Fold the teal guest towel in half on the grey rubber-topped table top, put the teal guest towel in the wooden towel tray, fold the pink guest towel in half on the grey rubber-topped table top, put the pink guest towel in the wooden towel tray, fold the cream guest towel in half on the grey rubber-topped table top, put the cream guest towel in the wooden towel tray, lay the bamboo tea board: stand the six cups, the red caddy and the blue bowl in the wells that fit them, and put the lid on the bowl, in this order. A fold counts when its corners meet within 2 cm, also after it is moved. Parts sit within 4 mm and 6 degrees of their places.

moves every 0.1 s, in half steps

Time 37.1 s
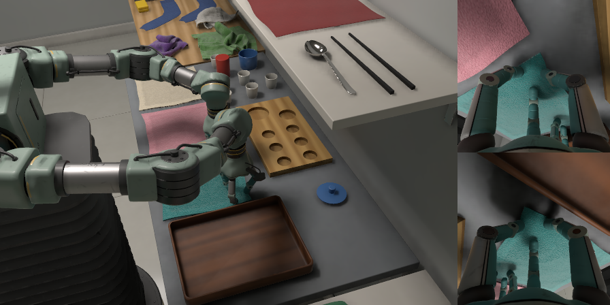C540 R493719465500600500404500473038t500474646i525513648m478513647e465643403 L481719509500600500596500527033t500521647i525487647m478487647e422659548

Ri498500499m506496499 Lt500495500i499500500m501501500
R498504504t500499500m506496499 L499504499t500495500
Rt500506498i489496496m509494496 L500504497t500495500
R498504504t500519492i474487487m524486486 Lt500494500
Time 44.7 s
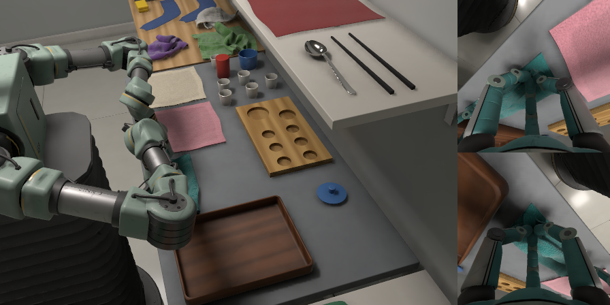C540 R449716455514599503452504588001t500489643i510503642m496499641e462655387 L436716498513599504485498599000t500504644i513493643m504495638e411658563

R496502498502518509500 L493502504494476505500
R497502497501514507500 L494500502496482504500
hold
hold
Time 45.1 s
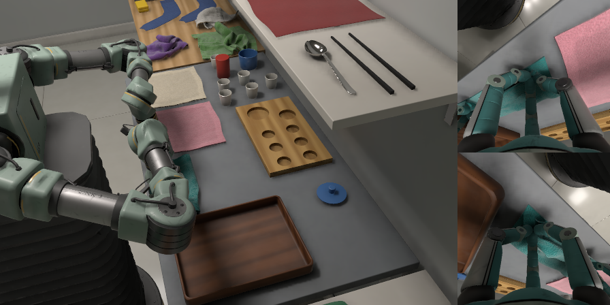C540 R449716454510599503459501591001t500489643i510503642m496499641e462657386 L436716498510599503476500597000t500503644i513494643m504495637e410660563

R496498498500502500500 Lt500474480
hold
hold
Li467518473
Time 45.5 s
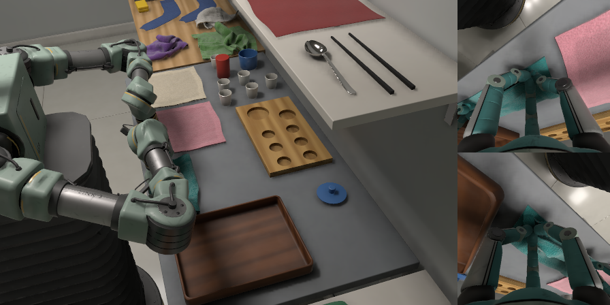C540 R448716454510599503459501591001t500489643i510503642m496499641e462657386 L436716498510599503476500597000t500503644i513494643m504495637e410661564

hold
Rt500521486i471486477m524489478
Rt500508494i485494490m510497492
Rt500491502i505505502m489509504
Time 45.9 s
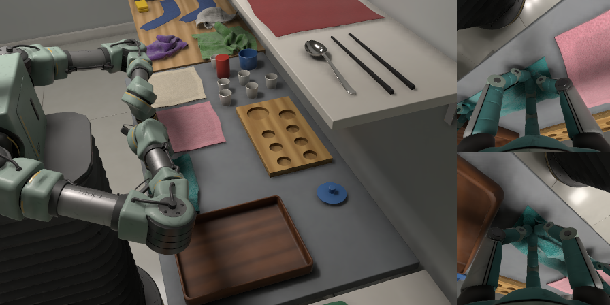C540 R448716454510599503459501591002t500489643i510504642m496499640e462657386 L436716498510599503476500597000t500503644i514494643m504495637e410661564

Rt500483504i514510504m480515506
Rt500481505i516512505m477517507
R500498500t500488502i513508503m484511504
Rt500497500i506504501m492505501
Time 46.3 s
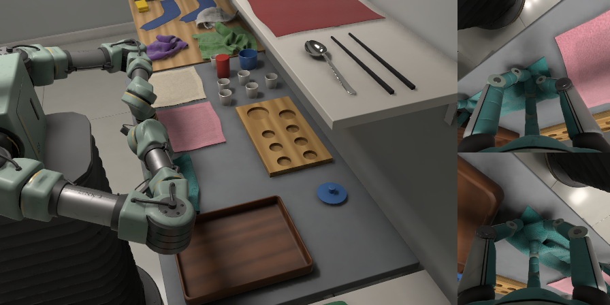C540 R448716454510599503459501591041t500471647i524514647m476515647e462657386 L436716498510599503476500597000t500501643i512500642m505494637e410661564

Ri501500500
Rm500499500 Lt500477482i471507478m513519484
Rm501499500 Lt500482486i472503480m508519489
Lt500509508i502485509m479503515
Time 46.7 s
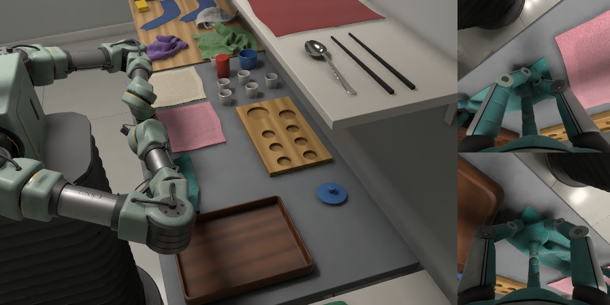C540 R448716454510599503459501591041t500472646i524514646m475514646e462657386 L436716498510599503476500597007t500493639i508509640m514492632e410660564

Lt500507508i501486508m479504515
Lt500511506i498488505m481505513
Lt500503503i493491502m485505510
Li491495500m490506506
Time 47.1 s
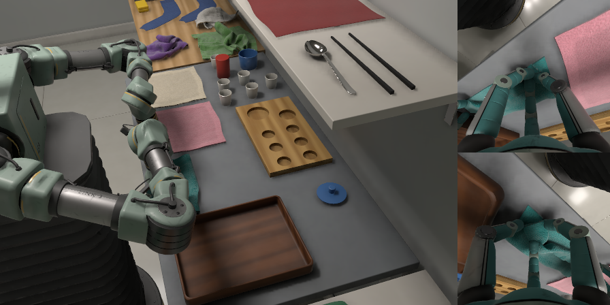C540 R448716454510599503459501591041t500472646i524514646m476514646e462657386 L436716498510599503476500597000t500504648i513499648m502494643e410660564

Li491498499m495505504
Li490499499m497506503
Lt500499497i493500498m494503502
R499494499 L497494500t500511497i501496497m486499501
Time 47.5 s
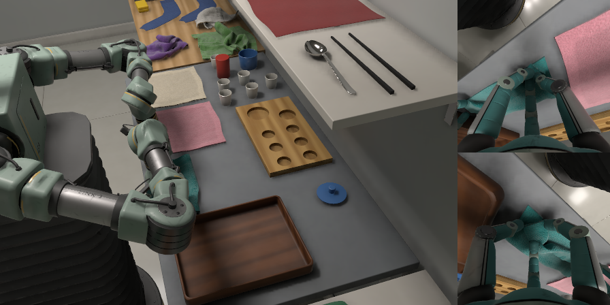C540 R448716454510599503459501591041t500472646i524514646m476514646e462657386 L436716498510599503476500597000t500505648i512500649m502494645e410660564

R499490499 L497490500t500519497i509490496m479495501
R499482499 L500480500t500521499i516486496m476492501
R499474499 L500472500500502500500i513488500m483493501
R499468499499496501500 L500468500501506501500i507493501
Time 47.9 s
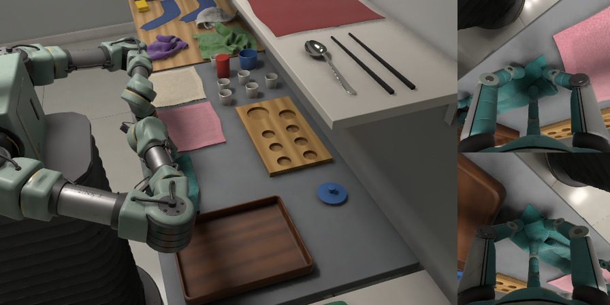C540 R449714454510599503459501591040t500472646i524514646m476514646e462656386 L436714498510599503476500597037t500526647i524487646m479487646e410659564

R500466497499492501500 L500466500500510503500
R503466497499490501500 L501466501500512503500t500501500i500500501
R503466497500488503500 L501466501500514503500
R503468497498486504500 L500468503500514503500
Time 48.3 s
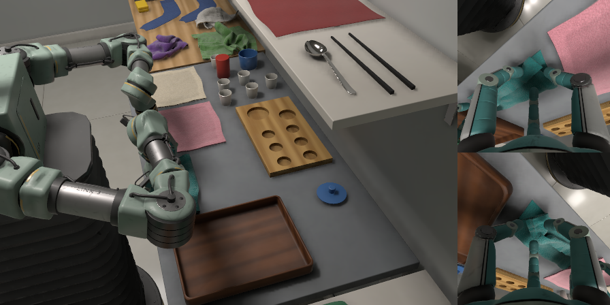C540 R449709454509600503454502589040t500472646i524514646m476514646e463652385 L436709499509600502483499598040t500528647i525486647m476486647e411655564

R502468496498486504500 L500468503501516504500
R503468495497486503500 L500470503501516504500
R503468495497486503500 L503470503501516504500
R503470495497486503500 L503472503500516503500
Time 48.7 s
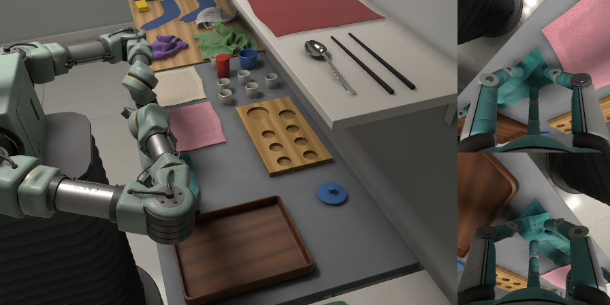C540 R450705453507600502448502585040t500472646i524514646m476514646e463648385 L436704499507600502491499600040t500528647i525486647m476486647e412651564

R503472497497486503500 L503474503500514503500
R502478496499488501500 L500478503500512503500
R500484497499490501500 L499482501500510503500
R500490497
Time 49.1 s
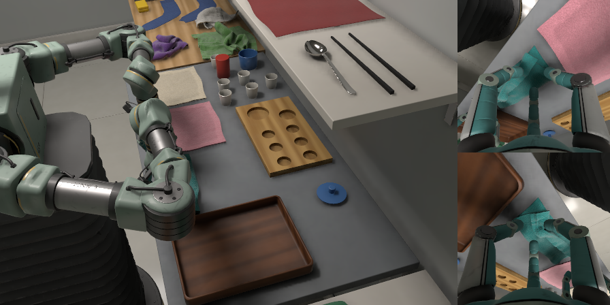C540 R450701453506600501442502582040t500472646i524514646m476514646e464645384 L437701500505600501498499600040t500528647i525486647m476486647e412648565

R499494499
hold
hold
R497500500501500501500t500504500i496498500m504498500 L499498501497502500500
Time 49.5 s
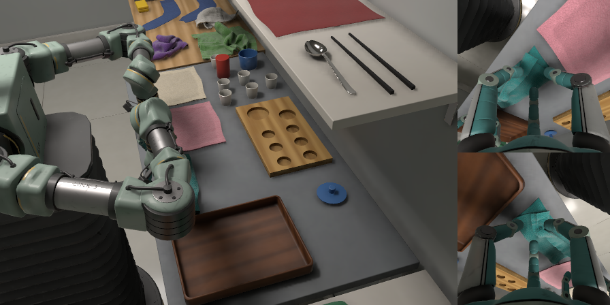C540 R450701453505600501442502581040t500472646i524514646m476514646e464645384 L437701500505600501499499600040t500528647i525486647m476486647e412648565

R499502501 L499500501493504501500
R499506501503502503500t500504500i496498500m504498500 L498506504487508503500
R500510500503504503500t500504500i496498500m504498500 L498510507480512504500
R500514500502504506500t500507498i491495497m509495497 L496514511476514506500
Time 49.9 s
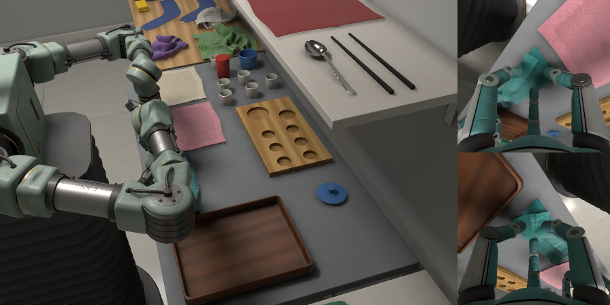C540 R450702453504600502442500582030t500477646i520511646m480512646e463646384 L437702500503600494503506600040t500528647i525486647m476486647e409650567

R500518500502504506500t500502500i498499500m502498500 L496514511473516505500
R500518500502504506500t500507497i491495496m509494496 L496516511470518505500
R499520499504506504500t500498501i502501501m498501501 L496516511468518507500
R500518500504506504500 L498516510468518507500
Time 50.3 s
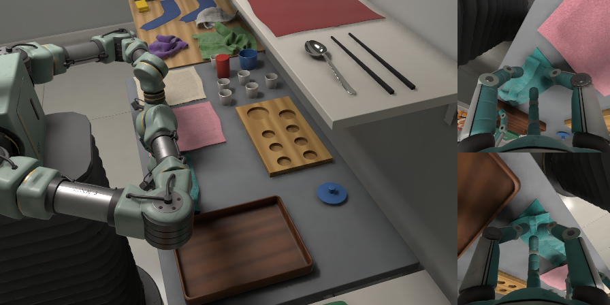C540 R450706453501600504445497583018t500481645i514508645m486508645e463649382 L436705502498598478512522597040t500528647i525486647m476486647e402656573

R500520500504506504500 L496516511468518507500
R500520500502504506500t500499501 L498516510468520507500
R500520500502504506500 L499516511468520507500
R500518500504504504500 L499516511470518505500
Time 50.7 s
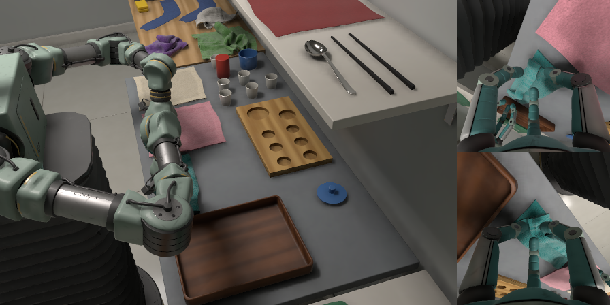C540 R451709453498600505447494585025t500479647i517510646m483510646e462652381 L436708503491592463520538590040t500528647i525486647m476486647e395660576

R500516500504504504500 L498514510473516505500
R499512499504504504500 L497510508479512503500
R499508499 L498506504484510503500
L499504501
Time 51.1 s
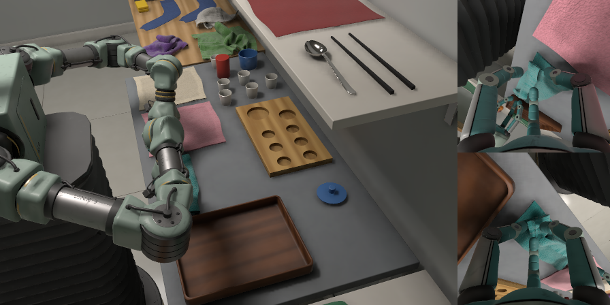C540 R451711453496600507449491585025t500479647i517510646m483510646e461655380 L436710504486587453525549583040t500528647i525486647m476486647e392663578

hold
hold
R499498499
hold
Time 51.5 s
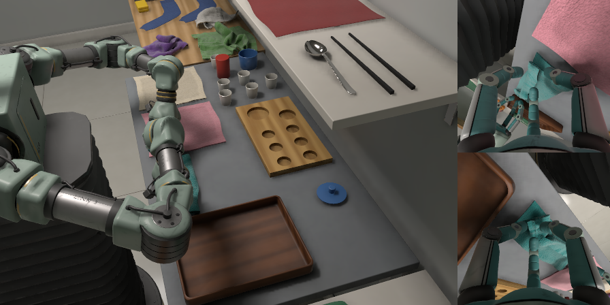C540 R451712453495600507449491585025t500479647i517510646m483510646e461655379 L436710504485587452526550583040t500528647i525486647m476486647e391664578

hold
R499500499 L497500497
R499504499 L496502496
R497508500 L496506493
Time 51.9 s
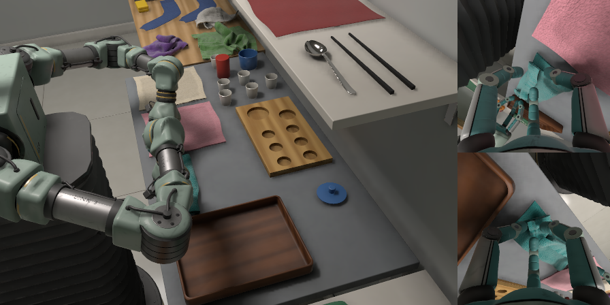C540 R451712453495600507449491585025t500479647i517510646m483510646e461656379 L436710504485587452526550583040t500528647i525486647m476486647e391664578

R497510500 L495510491
R497512500 L495514488
R497514500 L494516487
R497514500 L494516487
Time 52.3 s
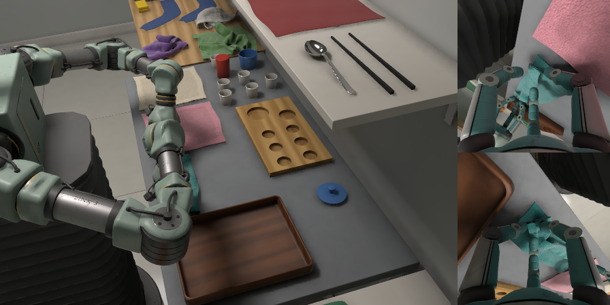C540 R451714453496600507449491585025t500479647i517510646m483510646e460657379 L435713502485587452526550583040t500528647i525486647m476486647e392666577

R497514500 L495514488
R497510500 L495512491
R497508500 L496508493
L496506496
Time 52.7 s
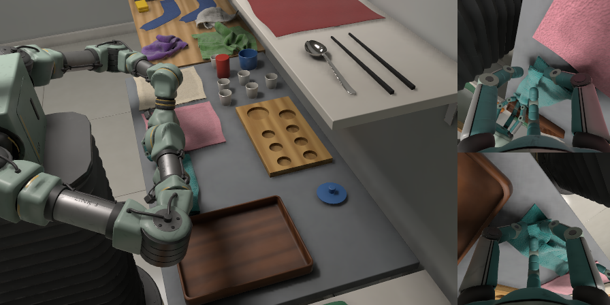C540 R451716454495600507449491585025t500479647i517510646m483510646e460658380 L435715501485587452526550583040t500528647i525486647m476486647e392667576

hold
hold
hold
R499498499
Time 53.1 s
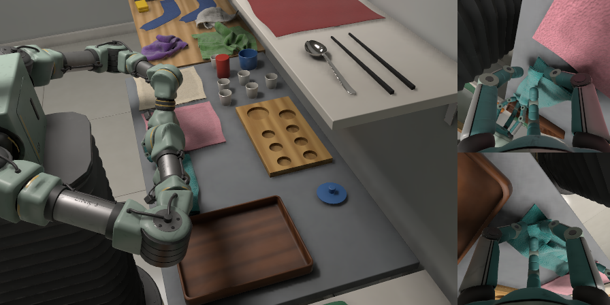C540 R451717454495600507449491585025t500479647i517510646m483510646e460659380 L435715501485587452526550583040t500528647i525486647m476486647e391667576

hold
hold
hold
hold
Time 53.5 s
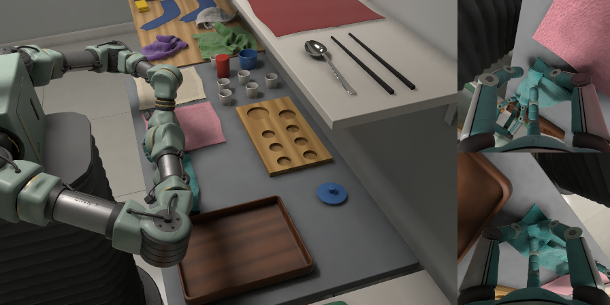C540 R451717454495600507449491585025t500479647i517510646m483510646e460659379 L435715501485587452526550583040t500528647i525486647m476486647e391667576

R499500499
hold
hold
R497500500m499500501
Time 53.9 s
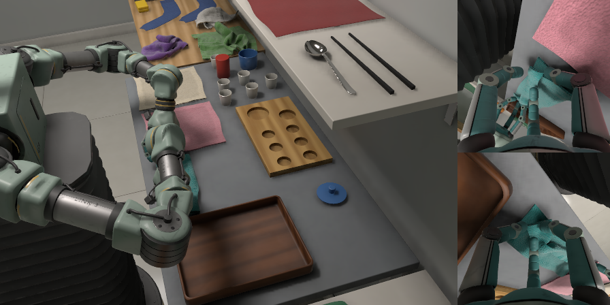C540 R451717454495600507449491585025t500479647i517510646m483510646e460659379 L435715501485587452526550583040t500528647i525486647m476486647e391667576

hold
hold
hold
R499500499i501501501m499501500
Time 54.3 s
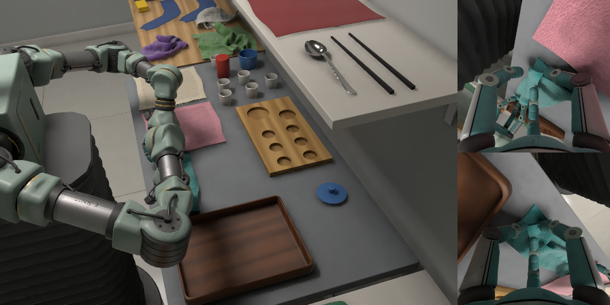C540 R451717454496600507449491585025t500479647i517510646m482510647e460659380 L435715501485587452526550583040t500528647i525486647m476486647e391667576

hold
hold
hold
hold
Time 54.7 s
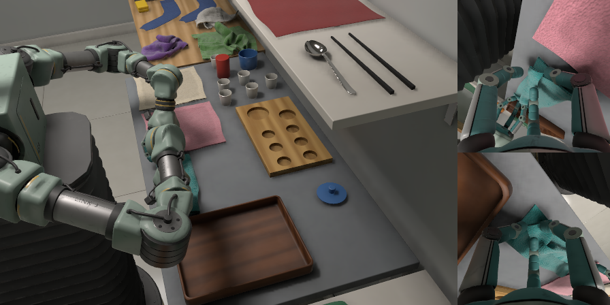C540 R451717454496600508449491585025t500479647i518510647m482510646e460659379 L435715501485587452526550583040t500528647i525486647m476486647e391667576

L500498503
R497500500i501501501 L500498506
R497502500m499501501 L501498507
Ri502501500 L501498507
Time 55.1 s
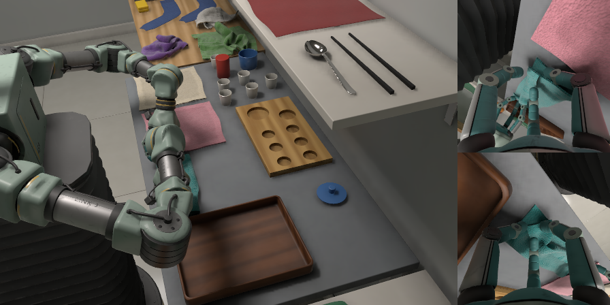C540 R451717454496600508449491585026t500479647i518510647m482510646e460659379 L435715502485587452526550583040t500528647i525486647m476486647e391667576

R499502499 L500498506
hold
Rm498501501 L499498501
hold
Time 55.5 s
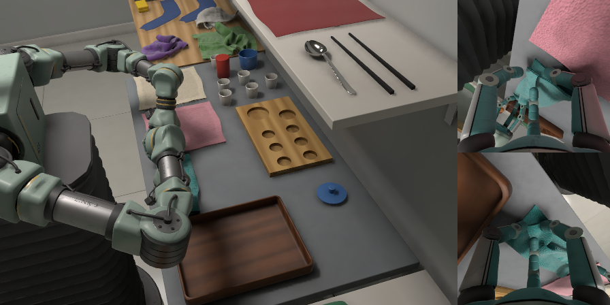C540 R451718454496600508449491585026t500479647i518511646m482511647e460659379 L435715502485587452526550583040t500528647i525486647m476486647e391667577

hold
R497500500t500505500i497498501m504497500
R497502500
Rt500505500i497498500m504497500
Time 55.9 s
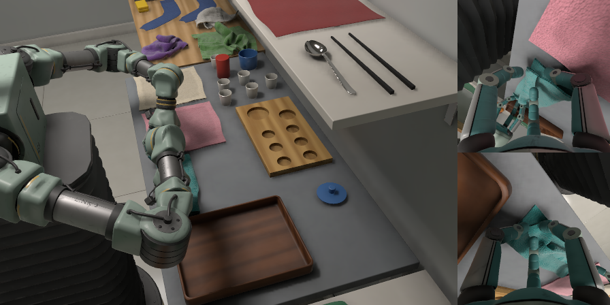C540 R451718454496600508449491585021t500483647i517509647m484509647e460659379 L435715503485587452526550583040t500528647i525486647m476486647e391667577

Rt500505500i495497500m505497500
R499502499t500505500i494497499m506497499
Rt500505500m506497499
Rt500506500i494497499m503499499
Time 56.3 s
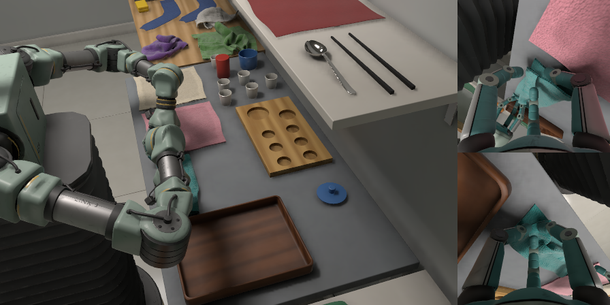C540 R451718454496600508449491585015t500488647i514508647m485508648e460659380 L435715503485587452526550583040t500528647i525486647m476486647e391667577

Rt500506499i494497499
Rt500507499
Rt500507499i494497499
Rt500506500i494496499
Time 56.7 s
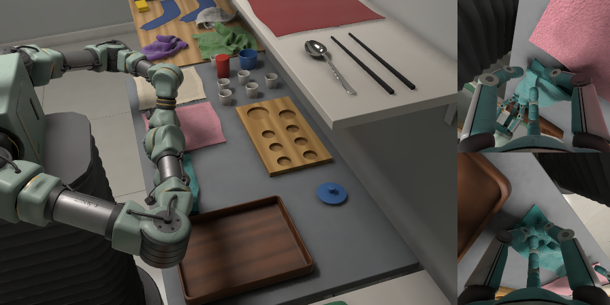C540 R451718454496600508449491585009t500494647i511506648m485509648e460659380 L435715502485587452526550583040t500528647i525486647m476486647e391667577

Rt500506500i494496499
Rt500503499i496498498m504498498
Rt500509495i488493493m513493494
Rt500515491i480488487m521488489
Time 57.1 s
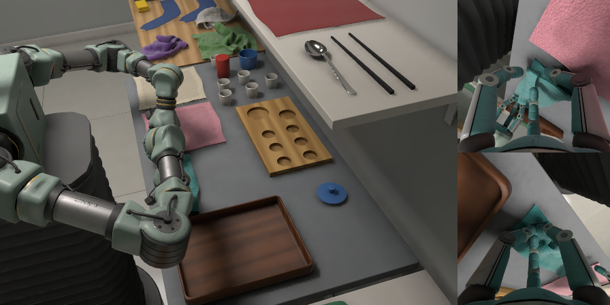C540 R451718454496600508449491585002t500496647i509506648m489507646e460659379 L435715502485587452526550583040t500528647i525486647m476486647e391667577

Rt500518488i476486483m524486485
R499502499t500516490m517490488
Ri480487486m516490489
hold
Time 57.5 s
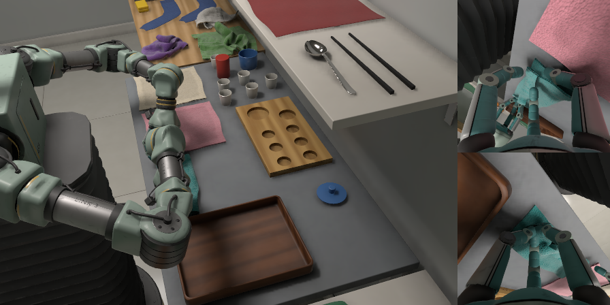C540 R451718454495600508449491585000t500498646i506505646m493505644e460660379 L435715502485587452526550583040t500528647i525486647m476486647e391667577

hold
R499494499t500512492i484489488m513491491 L499496499500502500500t500505500i504498500m495497500
R499488499t500495498i499497496m500499498 L501496499500504500500
R499482499500498500500t500480500i516507499m484508501 L503494497500508500500
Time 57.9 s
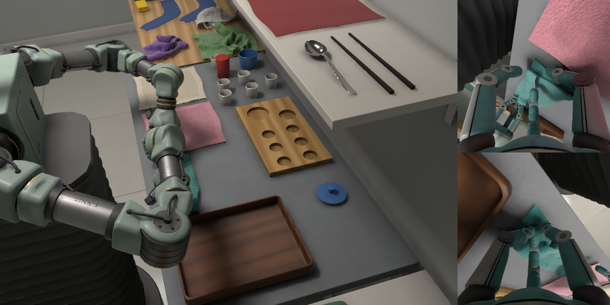C540 R451717454495600507449491585000t500495646i507505646m492504644e460659379 L435715502484587452527550582048t500532647i527484647m472484647e391667577

R500478500501494501500t500470501i522511500m479512502 L506490498500514500500
R500478500504488504500t500475502i523513502m480512503 L506488498500520500500
R503480500507480507500t500486500i514508501 L507484496500524500500
R503486500509474510500i505503501 L509484495500528500500
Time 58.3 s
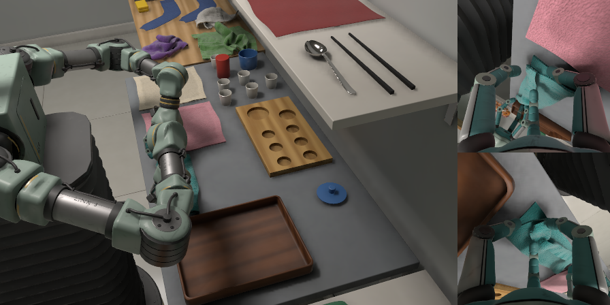C540 R451714454492599509443488581049t500468647i529517646m472516647e460658379 L436714502480586454535550579050t500533647i528484647m471483647e394665575

R504488499508472512500 L509486495500528500500
R503490500508470512500 L506488495500530500500
R504490502508470512500 L502492493500530500500
R504490502511470512500 L501494492500530500500
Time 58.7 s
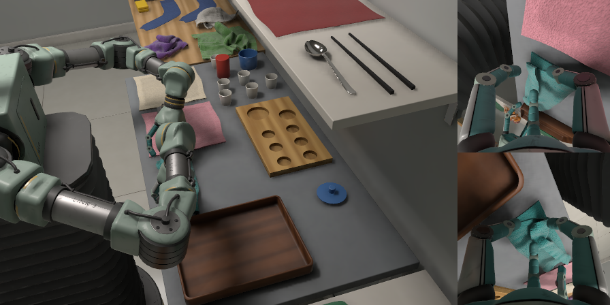C540 R452713454484598511432481571050t500467646i529517647m471517647e460657377 L437712502472586458547550572050t500533647i528484647m471483647e400662573

R504490502511470512500 L499494493501530499500
R504490502511470512500 L498496491501532499500
R503490500509468510500 L498496491500532500500
R504490502509468510500 L498496491500532500500
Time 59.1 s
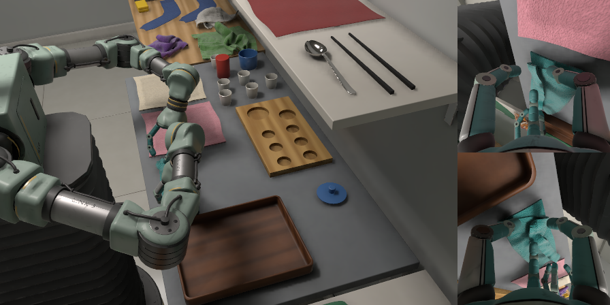C540 R452712454476596514423473557050t500467646i529517647m471517647e460656377 L437712500466587463559550564050t500533647i528484647m471483647e404659570

R504490502509470510500 L498496491500530500500
R504490502508470512500 L499496493500530500500
R504490502508470512500 L498496491500530500500
R503490500508470512500 L499496493500530500500
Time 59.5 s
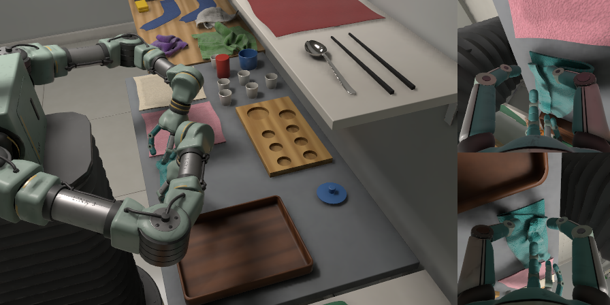C540 R453711455468594513416465543050t500467646i529517647m471517647e460655377 L437712500460586469568550553050t500533647i528484647m471483647e409657566

R501490501509472510500 L498496491500528500500
R501492501508474509500 L496498493500526500500
R501492501507478507500 L496502493500522500500
R501494501505484506500 L495506494500516500500
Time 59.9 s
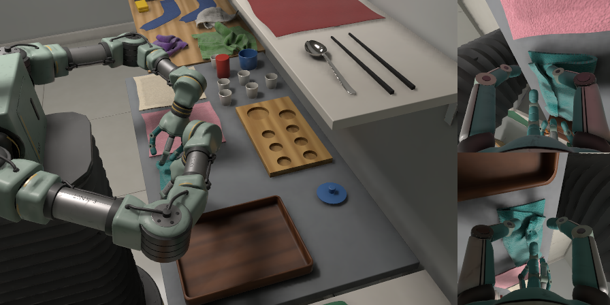C540 R453710455461591512413460529050t500467646i529517647m471517647e461654379 L437712499456586475575550543050t500533647i528484647m471483647e412655563

R500494500504488504500 L495508494500510500500
L495506497501506499500
hold
hold
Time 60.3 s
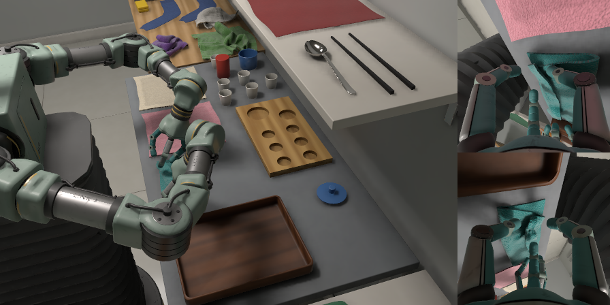C540 R453709455460591512413458525050t500467646i529517647m471517647e461653379 L436713498456587477576550541050t500533647i528484647m471483647e413655562

hold
R494502502500490503500 L496498501499508499500
R491508505501480504500 L496498501500514500500
R487516506500478506500 L493498501500514500500
